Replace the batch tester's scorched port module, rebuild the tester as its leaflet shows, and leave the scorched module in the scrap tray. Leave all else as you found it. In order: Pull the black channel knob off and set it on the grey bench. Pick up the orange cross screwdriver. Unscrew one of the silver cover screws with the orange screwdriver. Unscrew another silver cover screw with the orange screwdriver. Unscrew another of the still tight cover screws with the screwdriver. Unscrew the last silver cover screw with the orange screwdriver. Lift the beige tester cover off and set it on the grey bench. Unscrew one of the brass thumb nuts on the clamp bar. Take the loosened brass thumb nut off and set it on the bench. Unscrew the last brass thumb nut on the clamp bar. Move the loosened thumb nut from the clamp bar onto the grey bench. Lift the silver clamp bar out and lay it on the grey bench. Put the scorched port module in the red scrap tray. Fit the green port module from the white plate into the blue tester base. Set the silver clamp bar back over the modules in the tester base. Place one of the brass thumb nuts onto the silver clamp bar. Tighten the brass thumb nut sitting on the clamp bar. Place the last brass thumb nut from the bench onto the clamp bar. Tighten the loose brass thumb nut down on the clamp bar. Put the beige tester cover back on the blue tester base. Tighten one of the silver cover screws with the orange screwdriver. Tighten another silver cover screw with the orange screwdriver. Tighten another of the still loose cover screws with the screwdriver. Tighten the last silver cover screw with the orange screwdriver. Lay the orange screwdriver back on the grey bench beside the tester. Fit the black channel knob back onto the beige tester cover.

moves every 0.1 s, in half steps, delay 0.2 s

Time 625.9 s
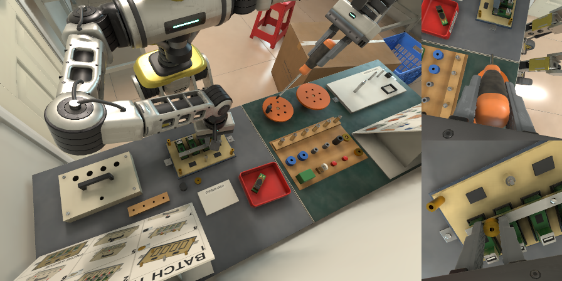C561 R509654331500600500401500487019e448577298 L575593363455587480459500591029e603579438

R500500500500614500500
R502500500500612500500
R502500500500612500500
R502500500500614500500
R502500500500614500500
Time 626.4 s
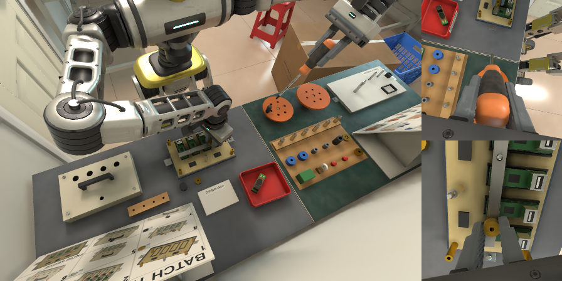C561 R509654331500600500440500580019e448577298 L575593363455587480459500591029e603580438

R502500500500612500500
R502500500500612500500e506496502
R502500500500614500500
R502500500500614500500
R502500498500612500500
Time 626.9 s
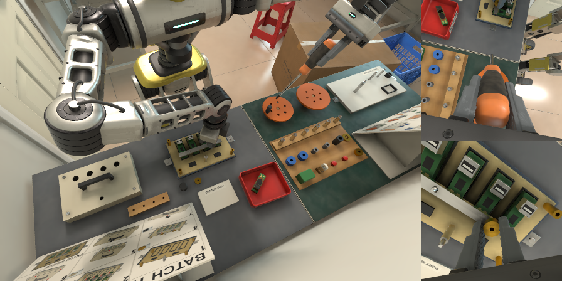C561 R509654331500600500541500591019e448578298 L575593363455587480459500591029e603580438

R502500498500612500500
R502500498498614500500e502498500
R500500498498614500500
R500500498500614500500
R500500498500614502500e500498500
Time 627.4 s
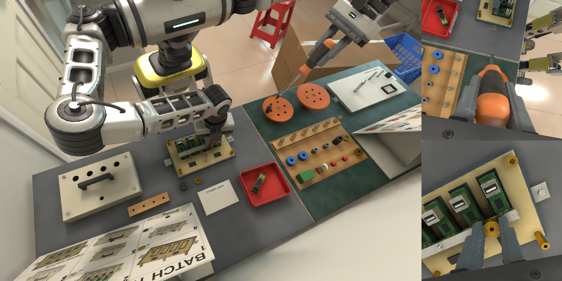C561 R509654331500600500600500509019e448578298 L575593363455587480459500591029e603579438

R500500498500606502512
R500500498500566500500
R500500498500524500500
hold
R500500502500490500500
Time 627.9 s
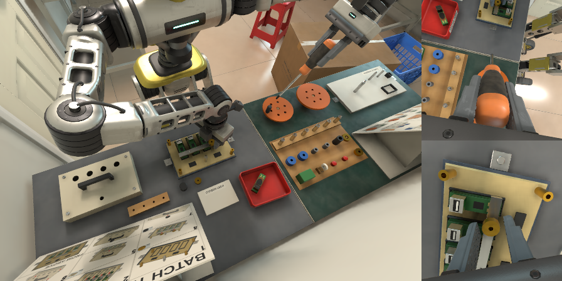C561 R509654331500600500574500433031e448578298 L575593363455587480459500591029e603580438

R500500502500450500500
R500500500500406500500
R500500500500386500500
R500500500500382500500e500492500
R500500500500382500500
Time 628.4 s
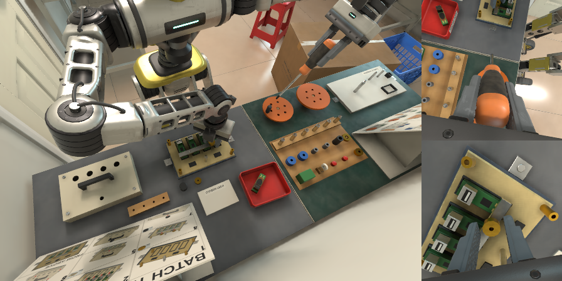C561 R509654331500600500596500473031e448578298 L575593363455587480459500591029e603580438

R500500500500382500500
R500500500500382500500
R500500500500382500500
R500500500500382500500e500494500
R500500500500382498500
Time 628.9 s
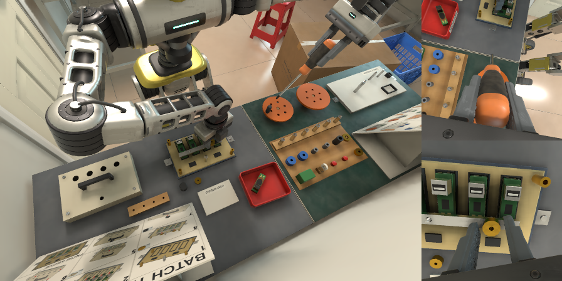C561 R509654331500600500567500574031e448578298 L575593363455587480459500591029e603580438

R500500500500382498500
R500500500500384500500
R500500500500382500500
R500500500500382500500e500496500
R500500500500382500500
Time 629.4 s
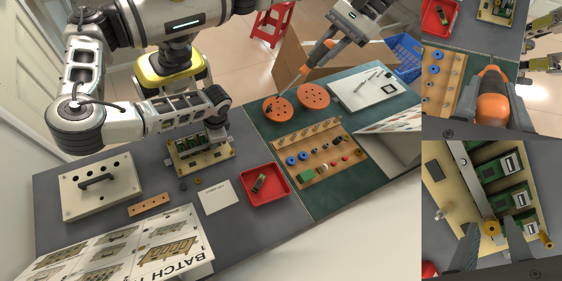C561 R509654331500600500464500593031e448578298 L575593363455587480459500591029e603580438

R500500500500382500500
R500500500500382500500
R500500500500382500500e500496500
R500500500500382500500
R500500500500382500500
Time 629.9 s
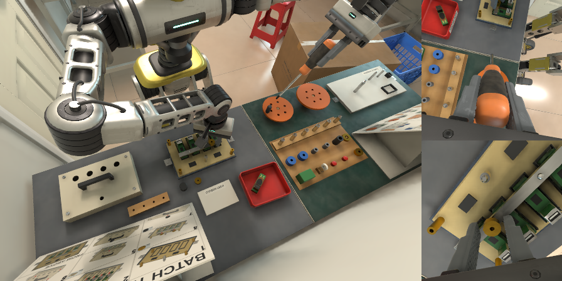C561 R509654331500600500400500509031e448578298 L575593363455587480459500591029e603579438

R500500500500382500500
R500500500500382500500e500498500
R500500500500382500500
R500500500500382500500
R500500500500384500500
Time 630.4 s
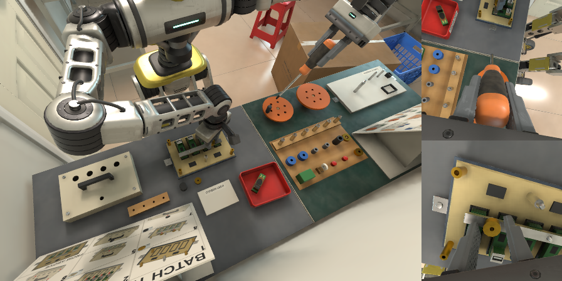C561 R509654331500600500448500415031e448577298 L575593363455587480459500591029e603579438

R500500500500392500469e504492502
R500500500500432500500
R500500500500474500500
hold
R500500500500508500500
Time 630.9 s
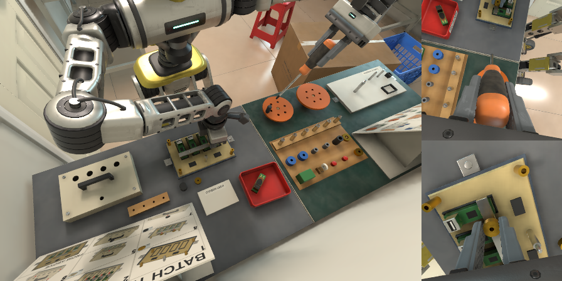C561 R509654331500600500530500405019e448576298 L575593363455587480459500591029e603580438

R500500500500550500500
R500500500500594500500
R500500500500614500500
R500500500500618500500
R500500500500618502500
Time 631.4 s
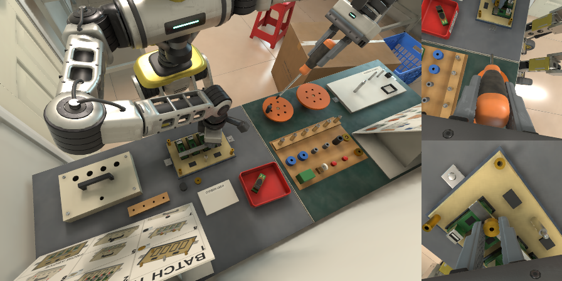C561 R509654331500600500484500401019e448577298 L575593363455587480459500591029e603580438

R500500500500618502500e502496500
R500500500500618500500
R500500500500618500500
R500500500500618500500
R500500500500618500500e504496502
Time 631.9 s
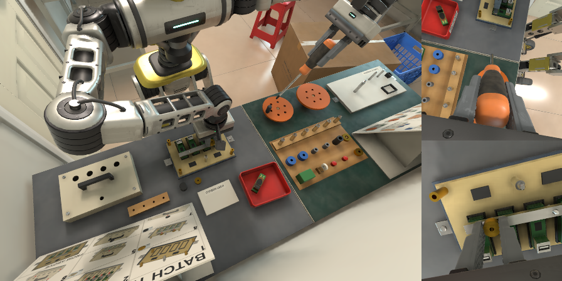C561 R509654331500600500405500470019e448577298 L575593363455587480459500591029e603579438

R500500500500618500500
R500500500500618500500
R500500500500618500500
R502500500500618500500
R502500500500618502500
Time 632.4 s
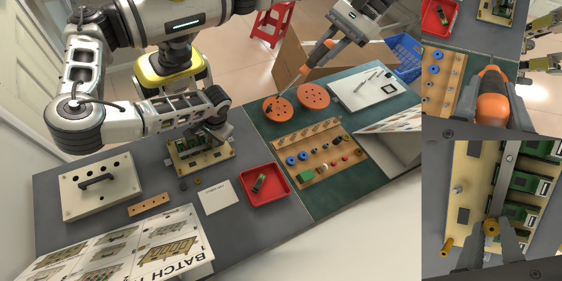C561 R509654331500600500431500572019e448577298 L575593363455587480459500591029e603580438

R502500500500618500500e506496502
R502500500500618500500
R502500500500618500500
R502500500500618500500
R500500500500618500500
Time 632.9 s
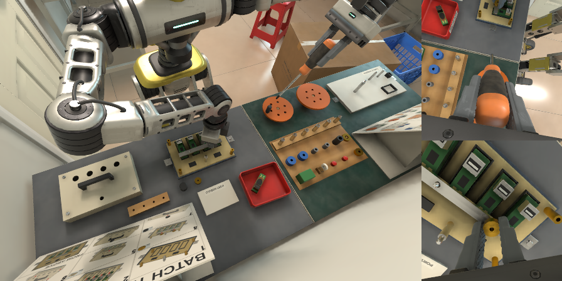C561 R509654331500600500533500594019e448577298 L575593363455587480459500591029e603580438

R500500500500618500500e500496500
R500500500500618500500
R500500500500618500500
R500500500500618502500
R500500500500618502500
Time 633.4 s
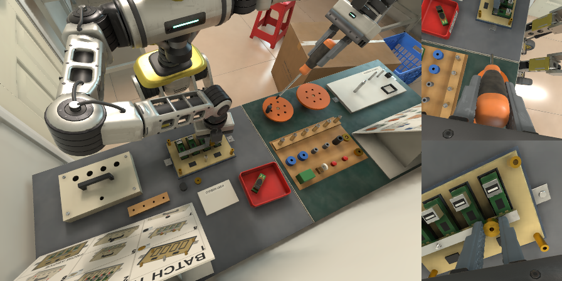C561 R509654331500600500599500512019e448578298 L575593363455587480459500591029e603579438

R500500500500610500500
R500500500500568500500e504496502
R500500500500524500500
hold
hold
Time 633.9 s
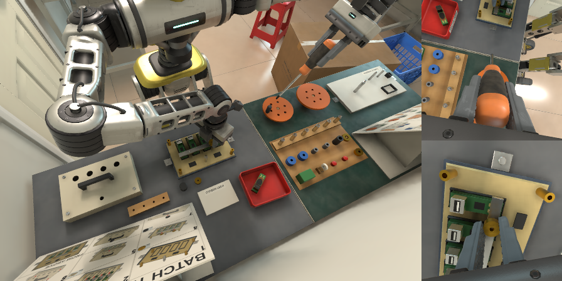C561 R509654331500600500574500433019e448579298 L575593363455587480459500591029e603580438

R500500500500500500512
hold
R500500500500492500500
R500500500500452500500
R500500500500406500500
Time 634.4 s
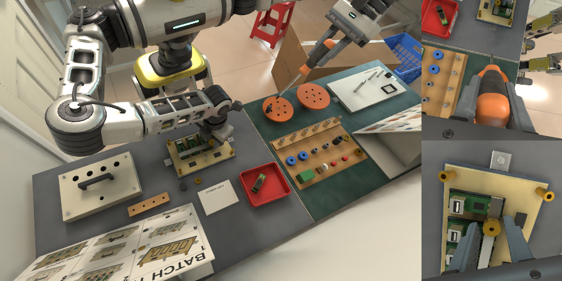C561 R509654331500600500574500433031e448578298 L575593363455587480459500591029e603580438

R500500500500386500500
R500500500500382500500
R500500500500382500500e500492500
R500500500500382500500
R500500500500382500500
